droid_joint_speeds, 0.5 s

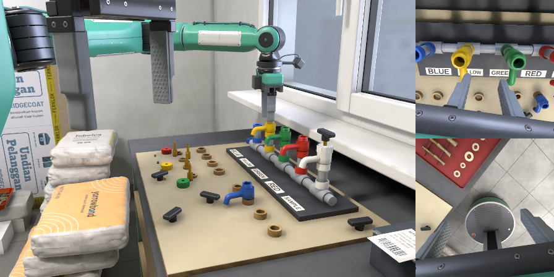R joints 107 23 -89 95 -74 96 -107, 557 -39 344, 0 0 -100, 0 -100 0, 110. L joints 100 84 -102 85 91 -88 32, 503 666 179, 0 0 -100, 52 -85 0, 44. Torso joints 637. Base. Camera 760 -305 403, -40 87 -28, 91 41 -2

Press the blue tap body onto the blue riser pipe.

[0.00, 0.00, 0.00, 0.00, 0.00, 0.00, 0.00, 0.00, 0.03, -0.13, -0.21, 0.55, -0.08, 0.20, 0.86, 0.60, 0.002, 0.000, 0.000, 0.000]
